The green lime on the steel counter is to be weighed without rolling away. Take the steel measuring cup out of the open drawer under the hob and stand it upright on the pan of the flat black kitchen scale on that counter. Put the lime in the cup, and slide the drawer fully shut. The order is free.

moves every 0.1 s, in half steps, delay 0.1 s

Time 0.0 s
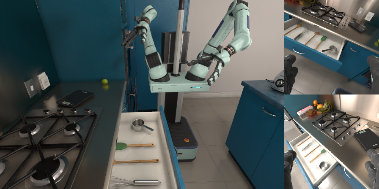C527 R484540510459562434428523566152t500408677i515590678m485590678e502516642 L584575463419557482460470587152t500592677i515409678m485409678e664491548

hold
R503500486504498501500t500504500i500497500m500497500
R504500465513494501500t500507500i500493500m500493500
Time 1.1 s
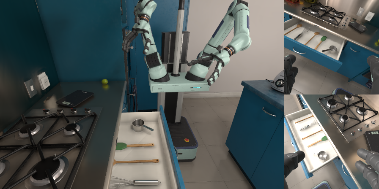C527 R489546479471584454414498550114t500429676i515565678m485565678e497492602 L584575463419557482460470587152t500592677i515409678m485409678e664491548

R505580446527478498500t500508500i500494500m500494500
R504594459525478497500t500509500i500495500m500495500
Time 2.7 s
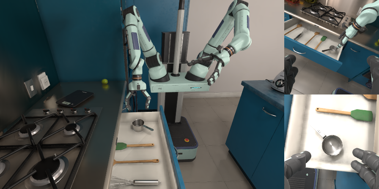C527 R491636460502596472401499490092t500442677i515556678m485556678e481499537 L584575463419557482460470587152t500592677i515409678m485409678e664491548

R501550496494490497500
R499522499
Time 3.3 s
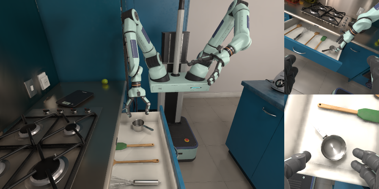C527 R491644459505595469401500484092t500442677i515556678m485556678e480504528 L584575463419557482460470587152t500592677i515409678m485409678e664491548

R499516493
R500536486
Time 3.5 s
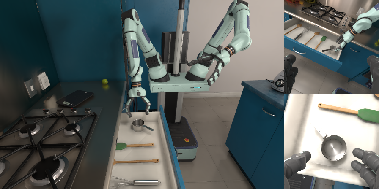C527 R491645459505595469401500484092t500442677i515556678m485556678e480504528 L584575463419557482460470587152t500592677i515409678m485409678e664491548

R504550482
R503554480
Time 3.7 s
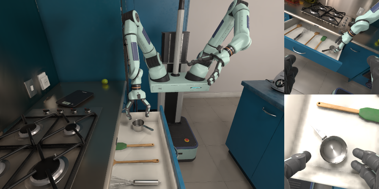C527 R492650457505595469401500484092t500442677i515556678m485556678e481506524 L584575463419557482460470587152t500592677i515409678m485409678e664491548

R498550482
R497542486t500502500i500498500m500498500
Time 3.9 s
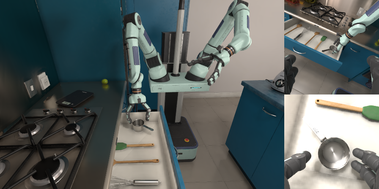C527 R492656455505595470401500483092t500442677i515556678m485556678e484509517 L584575463419557482460470587152t500592677i515409678m485409678e664491548

R497532489t500505500i500495500m500495500
R497522492t500508500i500491500m500491500
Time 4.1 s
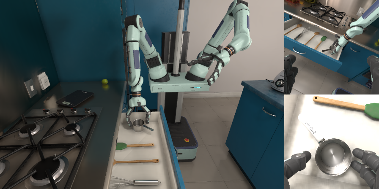C527 R491660454505595470401500484090t500443677i515556678m485556678e486512511 L584575463419557482460470587152t500592677i515409678m485409678e664491548

R499512496t500510500i500489500m500489500
R499504499t500511500i500488500m500488500
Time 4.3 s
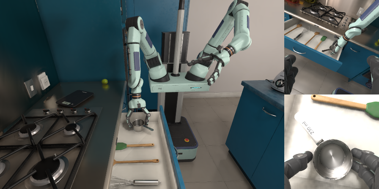C527 R491662453505595469401500484080t500448677i515550678m485550678e488514509 L584575463419557482460470587152t500592677i515409678m485409678e664491548

Rt500511500i500488500m500488500
Rt500501500i500499500m500499500
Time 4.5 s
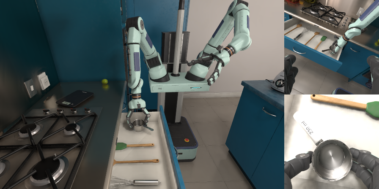C527 R491662453505595469401500484070t500453677i515545678m485545678e488514508 L584575463419557482460470587152t500592677i515409678m485409678e664491548

Rt500506499i500497500m500497500
Rt500512498i500493499m500493499
Rt500516497i500489498m500489498
hold
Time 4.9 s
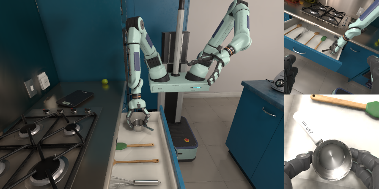C527 R491662453505595469401500484069t500454677i515545678m485545678e488514508 L584575463419557482460470587152t500592677i515409678m485409678e664491548

Rt500516497i500487498m500487498
hold
R500496500
R503476500
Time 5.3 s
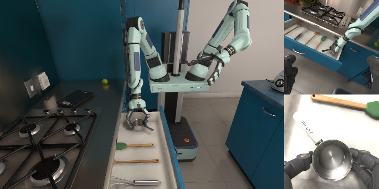C527 R491662453505595469401500484068t500454676i515544678m485545678e488514508 L584575463419557482460470587152t500592677i515409678m485409678e664491548

R503454500
R503434500500502500500e454472567
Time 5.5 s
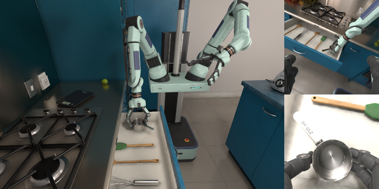C527 R492659453505595469401500484068t500454676i515544678m485545678e487513510 L584575462419557483460470587152t500592677i515409678m485409678e664491548

R503422500500504500500e457468575
R503408500500512500500e475462579
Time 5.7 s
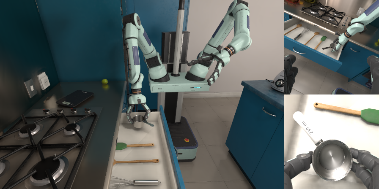C527 R492651453504595469401500485068t500454676i515544678m485545678e483510516 L584575463419557483460470587152t500592677i515409678m485409678e664492548

R504398501500518500500
R503392500501522499500
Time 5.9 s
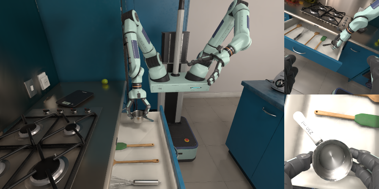C527 R492641453503595469400500490068t500454676i515544678m485545678e480505525 L584575463419557483460470587152t500592677i515409678m485409678e664491548

R500390500501522499500
R499390501501522499500
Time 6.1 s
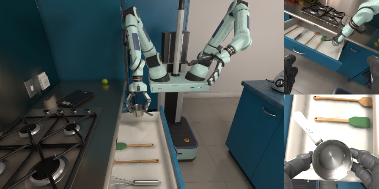C527 R492629453500595469400500499068t500454676i515544678m485545678e481500534 L584575463419557483460470587152t500592677i515409678m485409678e664492548

R493392501500524500500
R472400509500528500500
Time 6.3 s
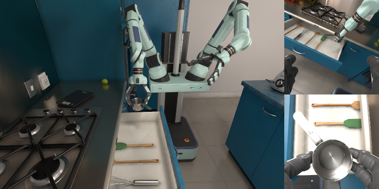C527 R491617453498595469400500507068t500454676i515544678m485545678e483496542 L584575463419557483460470587152t500592677i515409678m485409678e664492548

R451412516500530500500
R427438526501532499500
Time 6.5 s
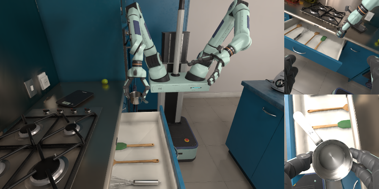C527 R488607455494595469402500518068t500454676i515544678m485545678e485493549 L585575463419557483460470587152t500592677i515409678m485409678e664492548

R408466530500530500500
R397490533501526501500
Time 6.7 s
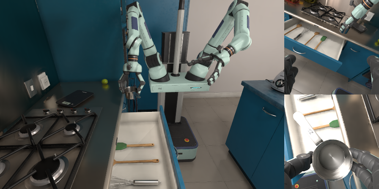C527 R479601458491595470404500529068t500454676i515544678m485545678e485492555 L584575463419557483460470587152t500592677i515409678m485409678e664492548

R396504535501524501500
R397510536500524500500
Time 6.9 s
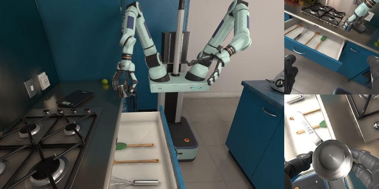C527 R468601461488595472408500538068t500454676i515544678m485545678e485492558 L584575463419557483460470587152t500592677i515409678m485409678e664492548

R397512536500524500500
R397510536500522500500
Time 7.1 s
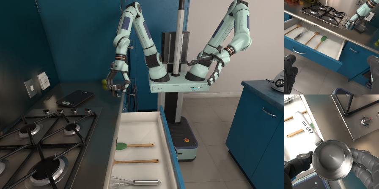C527 R457602466486595473411500546068t500454676i515544678m485545678e484492560 L584575463419557482460470587152t500592677i515409678m485409678e664492548

R397512536501522501500
R397512536500522503500
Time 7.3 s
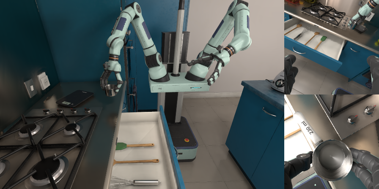C527 R445603469484595474415501553068t500454676i515544678m485545678e483492560 L584575463419557482460470587152t500592677i515409678m485409678e664492548

R397512536500522503500
R397510536499524501500
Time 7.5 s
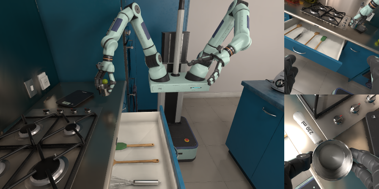C527 R434604473482595475420500560068t500454676i515544678m485545678e482493559 L584575463419557482460470587152t500592677i515409678m485409678e664492548

R398510535500524500500
R397510536500522500500
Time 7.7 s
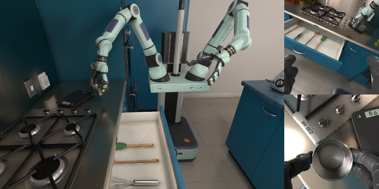C527 R423606477480595477426500567068t500454676i515544678m485545678e480494557 L584575463419557482460470587152t500592677i515409678m485409678e664492548

R397510536501522501500
R397510536500524503500
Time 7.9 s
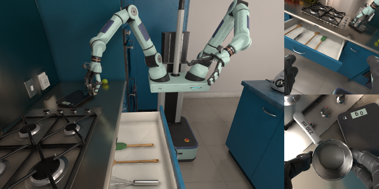C527 R412607481478595479431501573068t500454676i515544678m485545678e477496555 L584575463419557482460470587152t500592677i515409678m485409678e664492548

R398512535499524501500
R400512536499522501500
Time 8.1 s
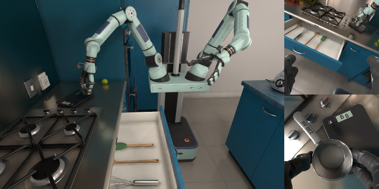C527 R400608485476595481438500579068t500454676i515544678m485545678e474498552 L584575463419557482460470587152t500592677i515409678m485409678e664492548

R406510533501520501500
R424506526501516501500e466524486
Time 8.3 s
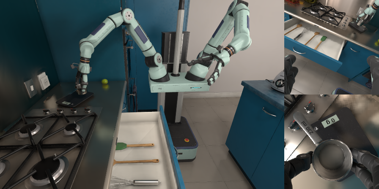C527 R390609489475595483445500583068t500454676i515544678m485545678e470501549 L584575463419557482460470587152t500592677i515409678m485409678e664492548

R448504519499512501500e474518495
R473502510
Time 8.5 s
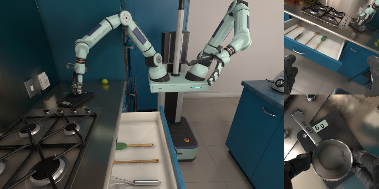C527 R382610491474595485450500586068t500454676i515544678m485545678e466504547 L584575463419557482460470587152t500592677i515409678m485409678e664491548

R493500501
R501498499501500501500
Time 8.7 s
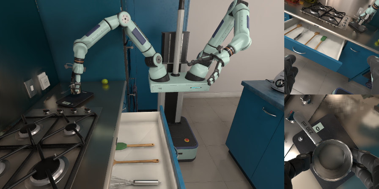C527 R380610492474595485451501587068t500454676i515544678m485545678e465505547 L584575463419557482460470587152t500592677i515409678m485409678e664491548

hold
hold
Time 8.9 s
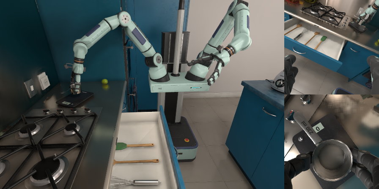C527 R380610492473595485451500587068t500454676i515544678m485545678e465505547 L584575463419557482460470587152t500592677i515409678m485409678e664491548

R501514501
R500526500
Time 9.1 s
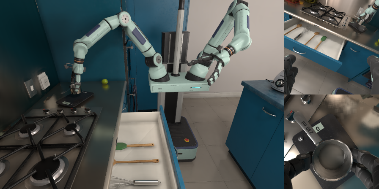C527 R380611492473595485451500587068t500454676i515544678m485545678e465505547 L584575463419557482460470587152t500592677i515409678m485409678e664491548

R500530500
R500526500
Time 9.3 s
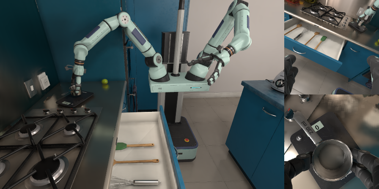C527 R380614492473595485451500587068t500454676i515544678m485545678e464506546 L584575463419557482460470587152t500592677i515409678m485409678e664491548

R501520501
R500516500t500512499i500490499m500490499
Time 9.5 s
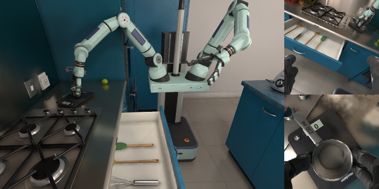C527 R380617492473595485451500587068t500454676i515544678m485545678e463507545 L584575463419557482460470587152t500592677i515409678m485409678e664491548

R500512500t500504500i500497500m500497500
R500506500t500499500i500501500m500501500
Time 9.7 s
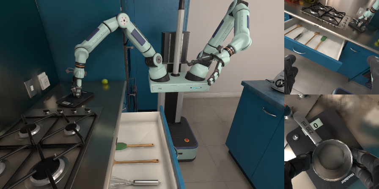C527 R380618492473595485451500587068t500454677i515544678m485545678e463507545 L584575463419557482460470587152t500592677i515409678m485409678e664491548

hold
Ri500501500m500501500
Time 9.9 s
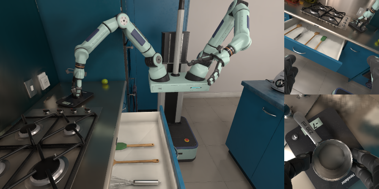C527 R380619492473595485451500587071t500452677i515546678m485546678e463508544 L584575463419557482460470587152t500592677i515409678m485409678e664491548

R500500500t500499500i500501500m500501500
Rt500497500i500503500m500503500
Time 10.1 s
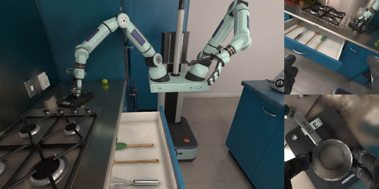C527 R380619492473595485451500587072t500452677i515546678m485546678e463508544 L584575463419557482460470587152t500592677i515409678m485409678e664491548

Rt500493500i500507500m500507500
Rt500491500i500509500m500509500
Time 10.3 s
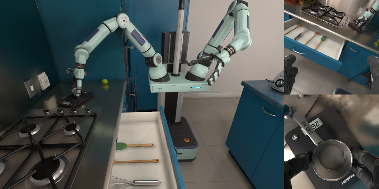C527 R380619492473595485451500587075t500450677i515548678m485548678e463508544 L584575463419557482460470587152t500592677i515409678m485409678e664491548

Rt500492500i500508500m500508500
hold
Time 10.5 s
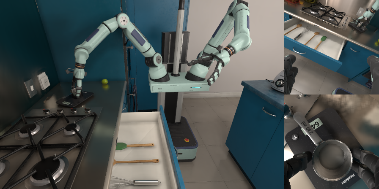C527 R380619492473595485451500587086t500444677i515553678m485554678e463508544 L584575463419557482460470587152t500592677i515409678m485409678e664491548

R503496500t500499500i500501500m500501500
R510476501506500503500t500501500
